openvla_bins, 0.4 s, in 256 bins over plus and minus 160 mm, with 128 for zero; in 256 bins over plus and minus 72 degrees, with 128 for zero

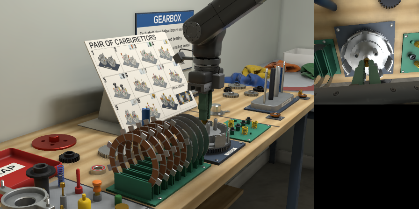R 125 27 1097, -1 97 25, 55 -20 81, 8. Base. Camera 394, 1 -97 -26

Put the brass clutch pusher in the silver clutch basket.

129 134 130 128 128 128 1 128 128 128
